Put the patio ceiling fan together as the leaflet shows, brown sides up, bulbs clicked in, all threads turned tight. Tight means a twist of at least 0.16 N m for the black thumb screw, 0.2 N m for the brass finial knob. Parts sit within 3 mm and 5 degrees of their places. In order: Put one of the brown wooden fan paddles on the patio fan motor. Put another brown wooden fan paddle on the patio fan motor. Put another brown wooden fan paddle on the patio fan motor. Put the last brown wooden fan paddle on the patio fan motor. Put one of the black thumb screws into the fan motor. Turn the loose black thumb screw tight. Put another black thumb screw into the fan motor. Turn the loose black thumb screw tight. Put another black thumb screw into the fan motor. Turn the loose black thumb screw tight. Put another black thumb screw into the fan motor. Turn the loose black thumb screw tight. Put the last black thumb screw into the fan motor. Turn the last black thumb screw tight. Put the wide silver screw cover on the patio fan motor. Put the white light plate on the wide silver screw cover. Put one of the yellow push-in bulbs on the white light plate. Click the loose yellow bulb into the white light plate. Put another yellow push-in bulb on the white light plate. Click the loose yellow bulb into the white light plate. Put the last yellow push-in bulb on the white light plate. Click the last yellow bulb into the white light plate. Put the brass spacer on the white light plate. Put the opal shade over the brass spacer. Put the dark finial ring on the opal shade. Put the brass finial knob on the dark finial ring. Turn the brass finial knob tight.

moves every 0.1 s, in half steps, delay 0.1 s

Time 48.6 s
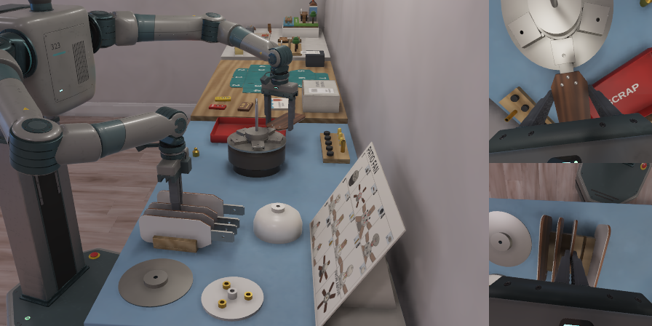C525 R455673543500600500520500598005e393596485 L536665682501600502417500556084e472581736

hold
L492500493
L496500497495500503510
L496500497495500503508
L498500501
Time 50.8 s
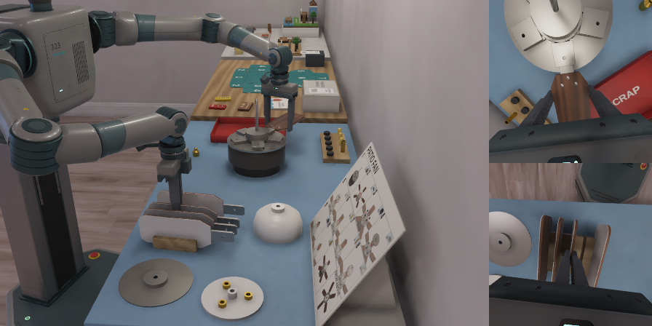C525 R455673543500600500521500598005e393596485 L535666681500600500417500556084e472581736

R497442499 L496498497500500500520
R497412499
R498398501
R499392512506500499500
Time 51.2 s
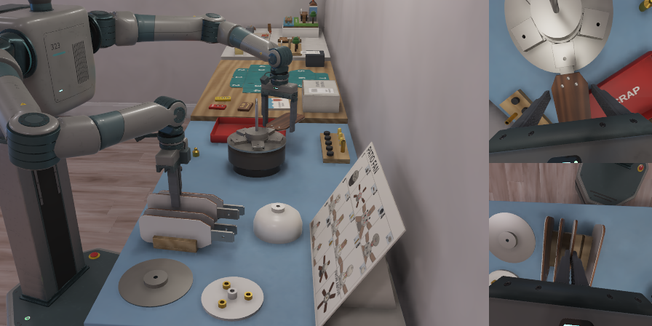C525 R455664542500600500521500598005e393593485 L535666680500600500417500556104e472581736

R498392529518502496500 L498492501
R498410567542504491500 L498470501
R498432603566504485500e453518476 L496442497500502500500
R499454629582506481500 L484414485500508500500e501460502
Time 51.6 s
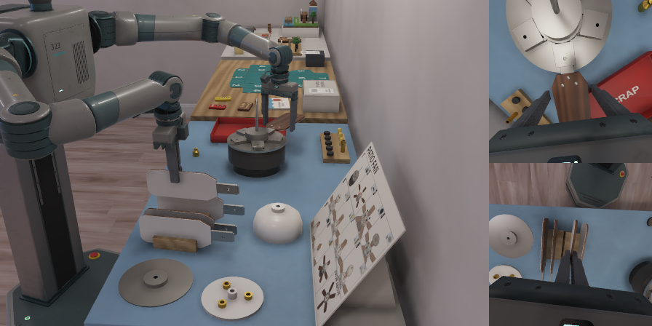C525 R456648549503599513522486597005e392586483 L535664681500600500417500556104e472581736

R499466640591506477500 L469400466500516500500
R503472642593508476500 L445402440500530500500
R503474642594508474500 L423414417500542500500
R504476640594510474500 L409428401500552500500
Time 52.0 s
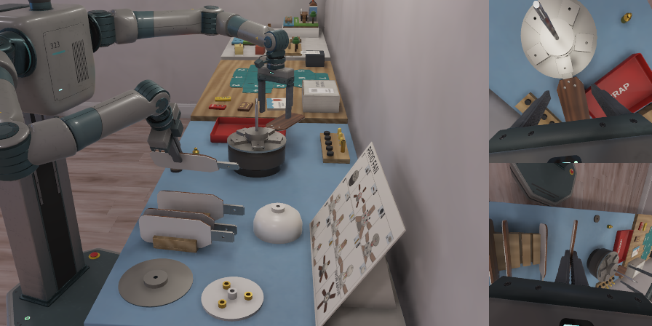C525 R455643572514580558520440578005e382596479 L530649674500600499424501565104e471574737

R502476636593510472500 L403438393500556500503
R501478630593510472500 L400444390501556502500e524474451
R501478623588510472500e444670573 L398450391501556502500e525474444
R501482606578510474500e451666587 L397454389501558502500e527474436
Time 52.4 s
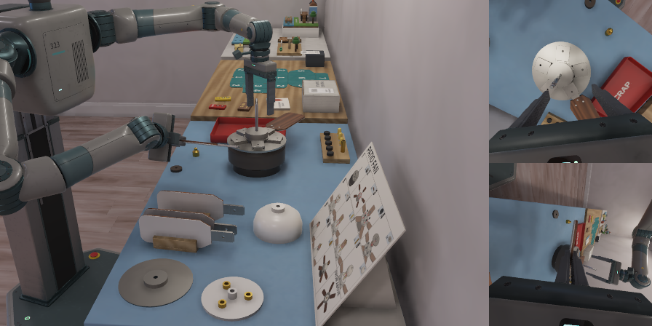C525 R456639594526538589511408537005e371618483 L515638657501600500447501585107e473570733

R501486586567508477500e454658604 L396458387500558500500
R500490555544506486500e465618585 L395460386500560500500
Re477570555 L393462385501560502503
L393464385499560503500
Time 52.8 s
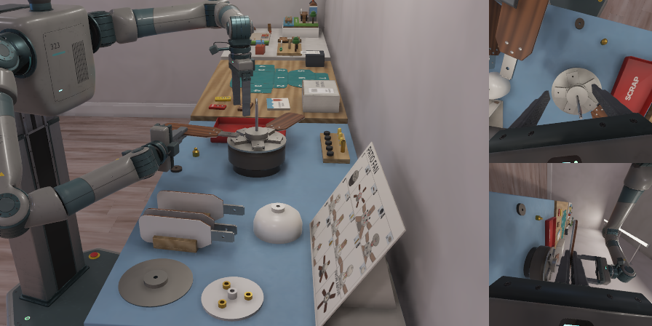C525 R456637608532503595501400502005e364643497 L499632638501600500478500598107e478566723

R497498504504502498500 L392466383499560503500
L393470385498558501500
L397474389500556500500
L412482407500548500500
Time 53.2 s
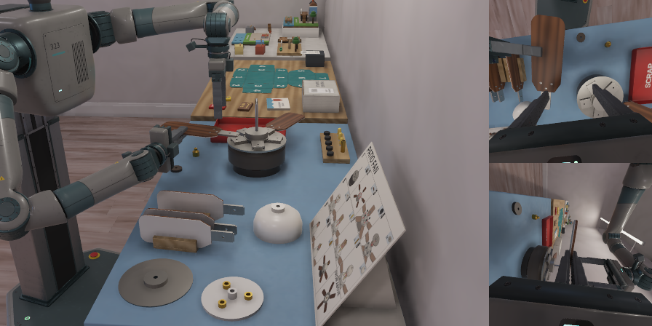C525 R456637608533500594500400500005e362647500 L482627619500600500512500599110e482562706

L431490429500538500500
L457494456498524501500e503494450
L477498480
hold
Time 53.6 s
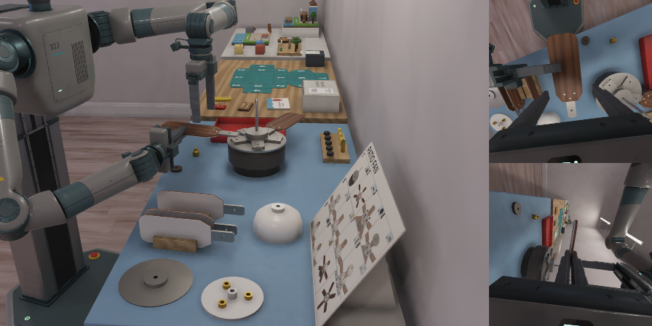C525 R456637608533500594500400500005e362647500 L471625607500600500532500595110e484561691

hold
hold
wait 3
R499498503 L500498504
hold
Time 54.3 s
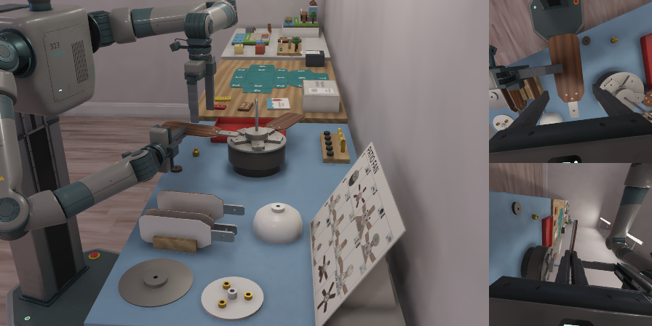C525 R456637608533500594500400500005e362647500 L471625607500600500532500595110e484560691

hold
hold
hold
L497520499
L497542499
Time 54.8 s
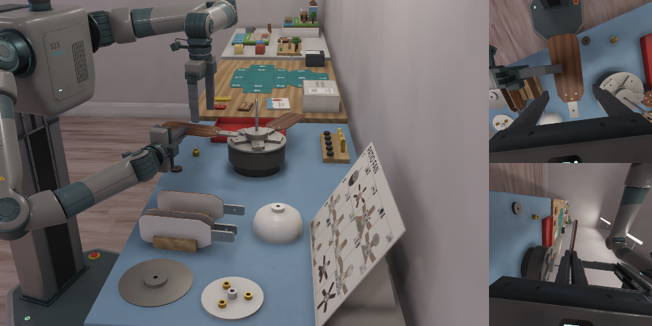C525 R456637608533500594500400500005e362647500 L471625607500600500532500595110e484560691

L497562499
L497568499501500502500
L498562501
L496550502
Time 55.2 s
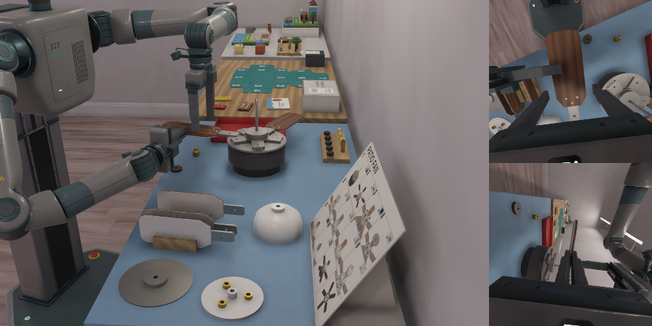C525 R456637608533500594500400500005e362647500 L471633607500600500532500595110e485566691

L498530501
hold
hold
hold
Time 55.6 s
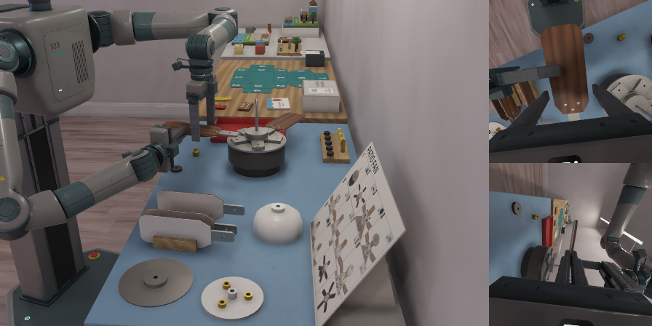C525 R456637608533500594500400500005e362647500 L471640607499600500532500595110e485570690

L498498501499500498460
L498498501499500498460
L498498501500500500460
L499498503500500500490
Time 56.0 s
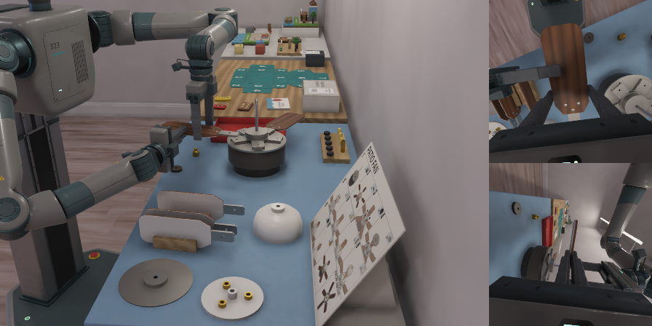C525 R456637608533500594500400500005e362647500 L471640607500600500532500595084e485570690

L499498503500500500490
L499498503500500500490
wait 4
R498498501500500500523
hold
hold
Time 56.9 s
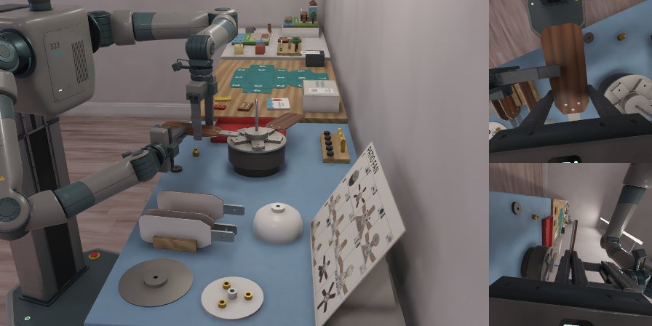C525 R456637608533500594500400500020e362647500 L471640607499600500532500595084e485570691

hold
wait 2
R492498488
R484498461e471508498
R475498432498500501500e453502485
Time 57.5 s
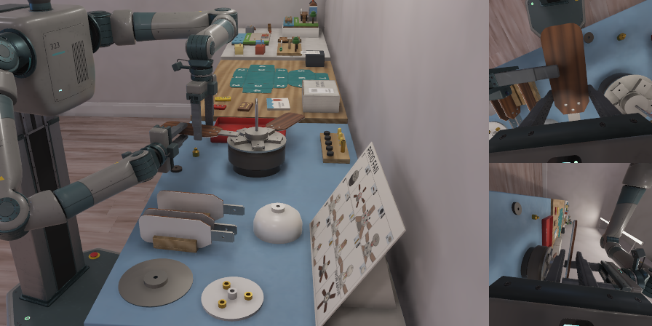C525 R456637607533500594500400500028e362647500 L471640607499600500532500595084e485570691

R469500411496500502500e445484468
R475502395481498507500e463436431
R488508380458498513500e492382402
R502512373435498522500 L499500516500504500500
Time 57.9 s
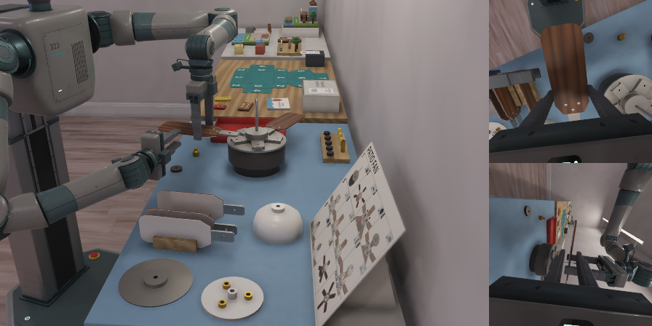C525 R452638593532506594503400505028e353644495 L471640607499600500532500595084e485570691

R514516374422500526500 L503502545500508500500
R522516377414500529500 L508506582500516500500
R525516380409500532500 L514512624501524502500
R529514378407502533500 L519518653501530502500
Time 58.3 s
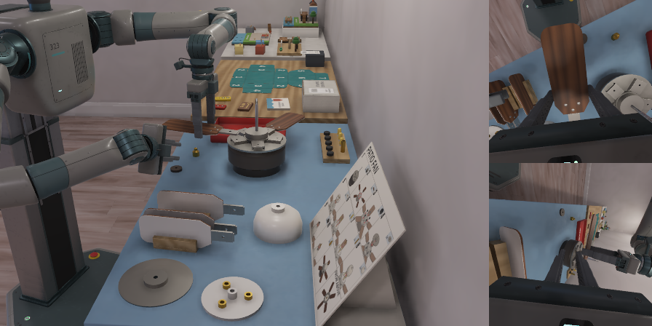C525 R454641572527549583515413546028e359619479 L472641614500600500538500593084e484570696

R529512378406502531500 L520522670502532504500e461508662
R529510378406502531500 L520524674503534501500e448506666
R529506378404500532500 L520524674503534501500e435506663
R527502383409500532500 L519526672503534501500e425508659
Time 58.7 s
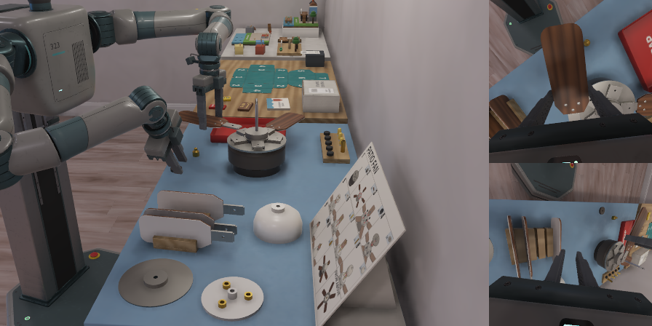C525 R459643552516587547528451582028e374600477 L475645641499600500554500584084e478572722

R524496396418500528500 L519530672504534503500
R519496418435500522500 L519534672504534503500
R510496451460500514500 L518538670503534501500
R503498479479500508500 L515542654503530501500
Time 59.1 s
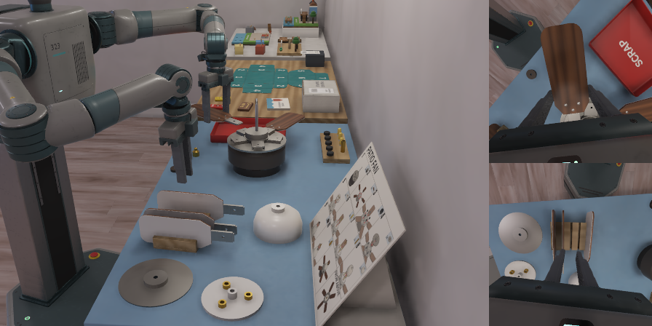C525 R463643536502600505532494594028e391587483 L479650669498600502570501572084e464574748

L511544621503524501500
L508536582502516499500
R497500499 L503522545
L501508517502504499500
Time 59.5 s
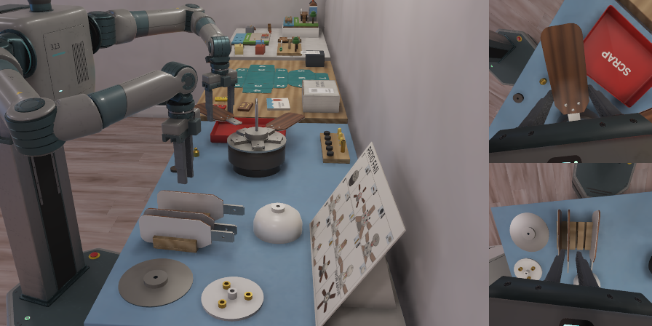C525 R464643535500600499533501595028e395585485 L481657689497600502578501562084e450576764

hold
L497498499
hold
hold
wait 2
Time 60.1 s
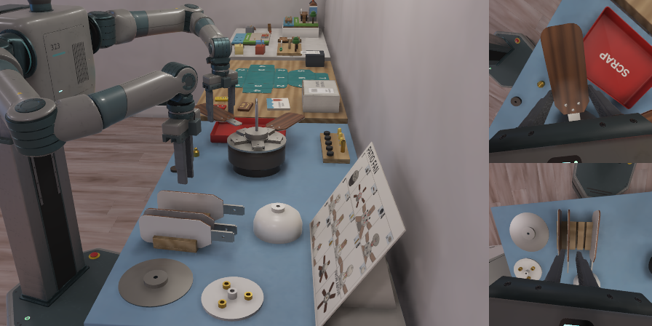C525 R464643535500600500532500595028e395585485 L481658690498600503579500561084e449577765

R496500497 L496496497
hold
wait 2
R494508516500496500500 L497514499
R490520536500494500500 L497532499e506506495
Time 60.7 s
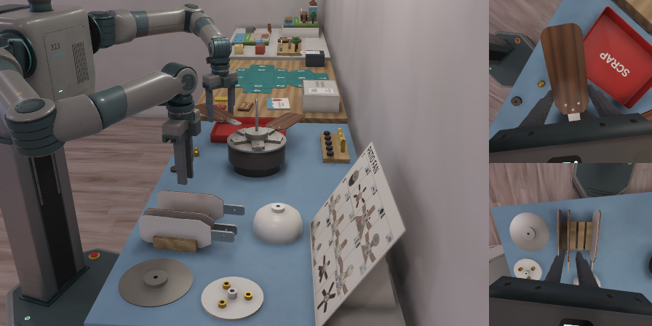C525 R464643534500600500532500595028e395585485 L481658690498600503579500561084e449577765

R486538564500490500500 L497542499e509508491
R485550585500488500497 L497538499
R480558598500486500500 L504524494
R480558598502486499500 L509510487
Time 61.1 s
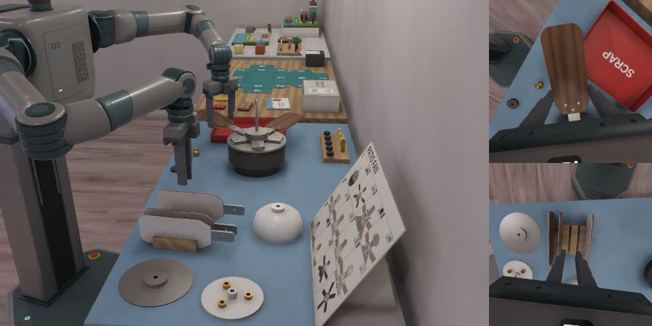C525 R462650545500600499527501596025e398588487 L481664690498600503579500561084e450578764

R482548584502488499500 L511504481
R487538561502492499500 L512502479
R491522537 L508502483
hold
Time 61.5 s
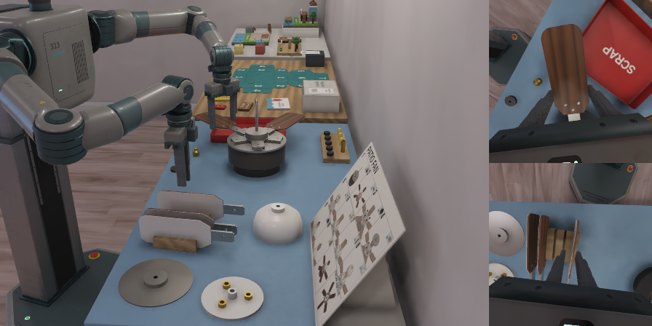C525 R459658558500600500521500598025e404594493 L483665687498600502579500562084e452578762

R496502506500498500500
hold
hold
hold
R497520499 L507500486500502500500
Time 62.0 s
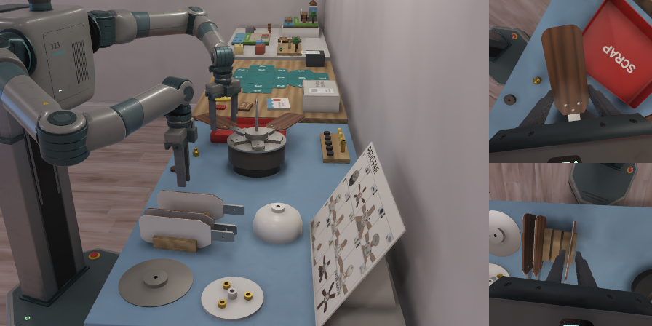C525 R459659559500600499520501598025e405595494 L484665686498600502579500562084e453579761

R496542497502500499500 L516498473499502498500
R496560497 L521498466497502499500
R498566496 L521498466497502499500
R498562496 L527496459496502495500
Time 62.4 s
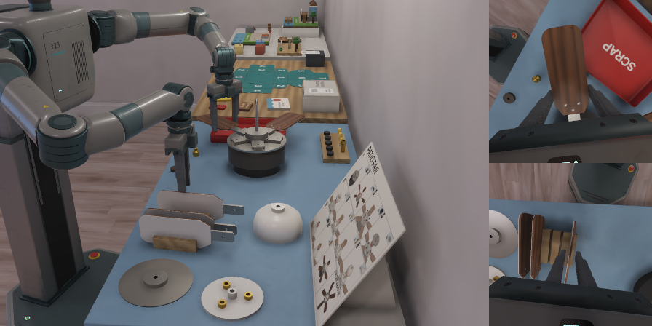C525 R459664560500600500520500598025e404598495 L485666685498600502579500562084e454579760

R501552497 L531496457
R500532496 L522496467
R499514498
hold
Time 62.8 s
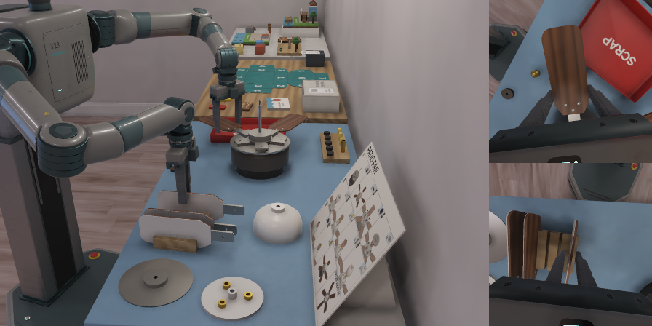C525 R459673559500600500520500598025e402603495 L488666681498600503579500562084e458580756

hold
hold
hold
hold
hold
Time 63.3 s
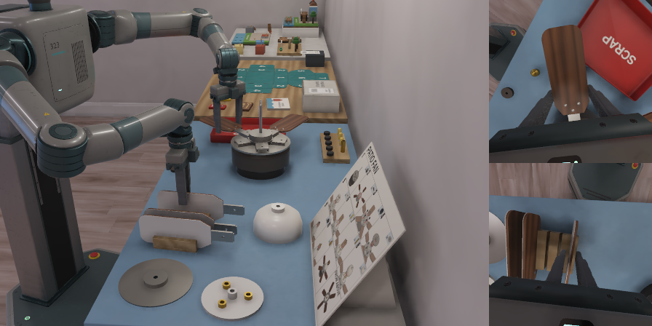C525 R459673559500600500520500598025e402603495 L488666681498600502579500562084e458580755

R501500497
hold
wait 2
R498500496500500500475 L503496492
L500496496496500495510
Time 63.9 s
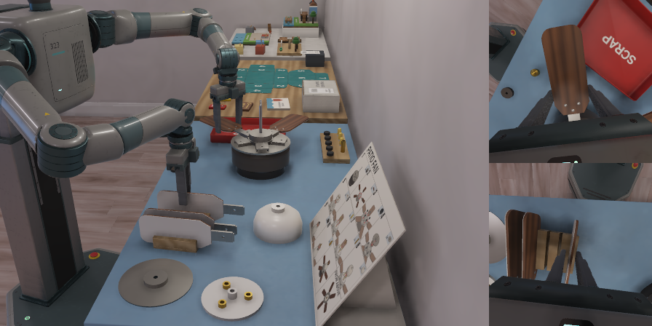C525 R459673559500600500520500598025e402603495 L488666681498600502579500562084e458580756

L498496496496500495508
hold
hold
hold
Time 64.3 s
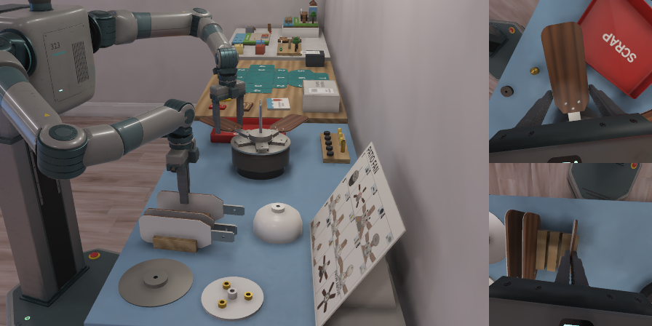C525 R459673559500600501520499598005e402603495 L488665680500600500579500562092e457580756

hold
hold
L497498499500500500460
L497498499500500500460
L497498499500500500460
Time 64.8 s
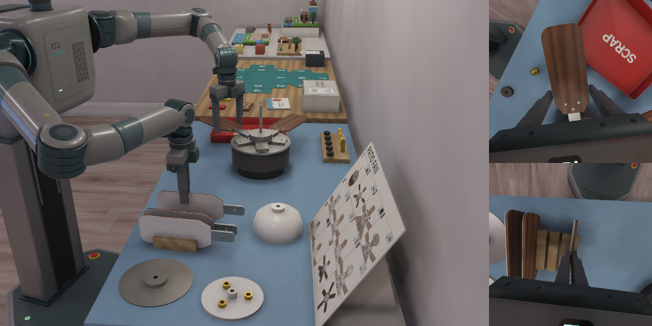C525 R459673559500600501520499598005e402603495 L488665680500600500579500562092e457580757

L497498499500500500490
L497498499500500500490
L497498499500500500490
L499498498
L500498496
L503498492
L505498491
L506498489
hold
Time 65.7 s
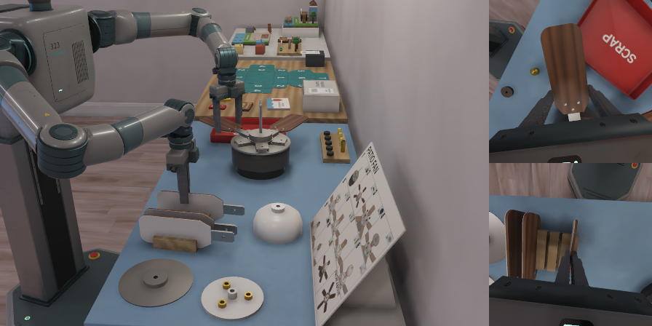C525 R459673559500600500520500598005e402603495 L488665680500600500579500562084e457580757

hold
hold
L502498495
L499498498500502500510
L498498501500502500508
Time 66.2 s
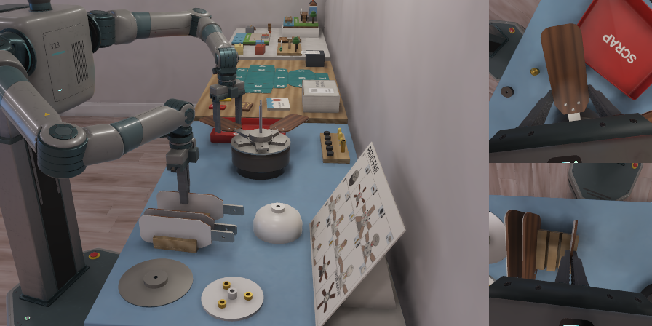C525 R459673559500600500520500598005e402603495 L488665680500600500579500562087e457580757

L495498503500500500500
L495498503
hold
hold
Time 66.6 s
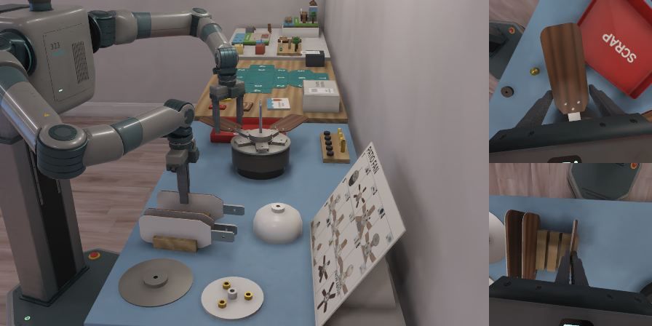C525 R459673559500600501520499598005e402604495 L488665680500600500579500561092e457580757

L497498499500500500460
L497498499500500500460
L497498499500500500490
L497498499500500500490
L497498499500500500490
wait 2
L501498497
L502498495
L503498492
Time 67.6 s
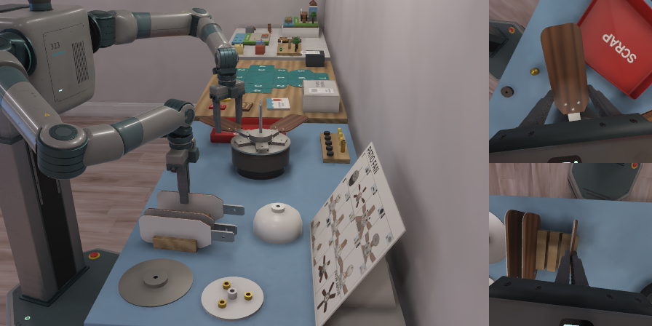C525 R459673559500600501520499598005e402603495 L488666680500600500579500561084e457580757

L504498489
hold
L505498491
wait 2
L500496496500500500500
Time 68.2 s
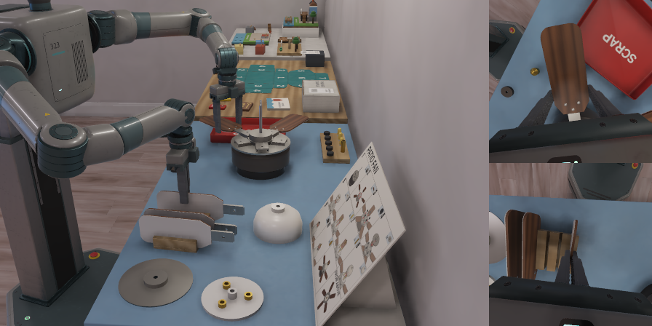C525 R459673559500600500520500598005e402603495 L488665680500600500579500562084e457580757

L496496502
L494494505503500501500
L492494506
L495494503
L500496496
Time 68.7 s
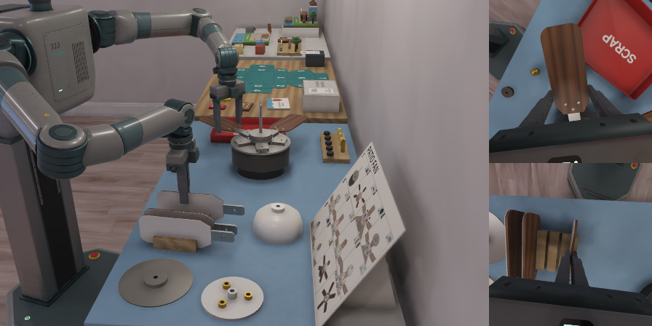C525 R459673559500600501520499598005e402603495 L488665680499600501579500561084e457580757

L504496489
L507496486
hold
hold
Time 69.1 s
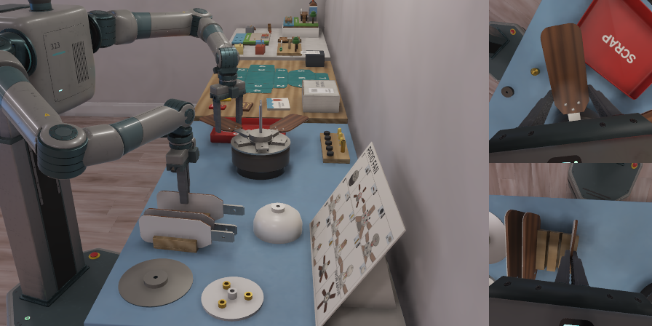C525 R459673559500600501520499598005e402603495 L489665680499600502579500562084e458580756

hold
hold
L501498493e507494492
L506498489
L508496485
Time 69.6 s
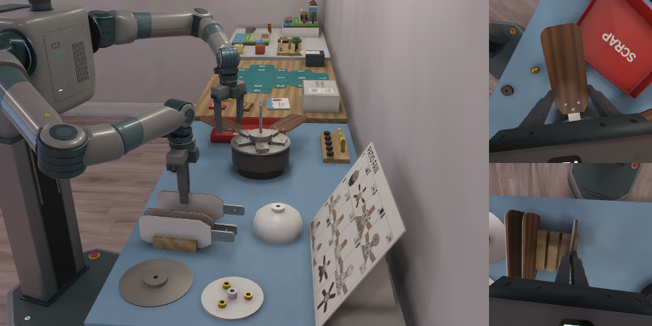C525 R459673559500600500520499598005e402603495 L489665679499600501579500562084e459580755

L508496485
hold
L501496493
hold
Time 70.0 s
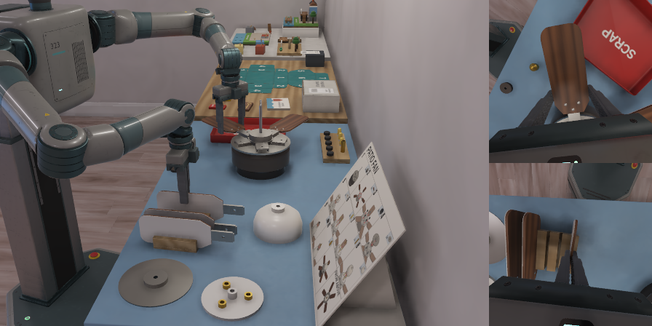C525 R459673559500600501520499598005e402603495 L491665677499600502579500562084e460579753

hold
L501498493
L504498489
L507496486
L507496486
